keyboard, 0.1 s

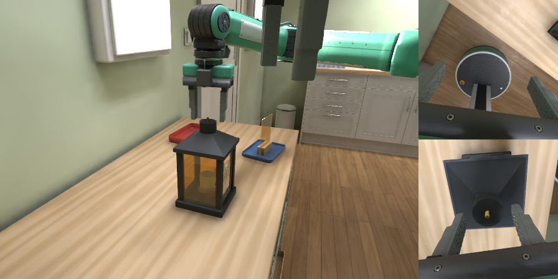R -1 191 647, 0 100 0, 97 0 -25, 60. L 86 32 329, 0 100 0, -7 0 100, 110. Camera 434, 0 37 93, 100 -1 0

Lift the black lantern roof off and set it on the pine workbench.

R> f8 s1
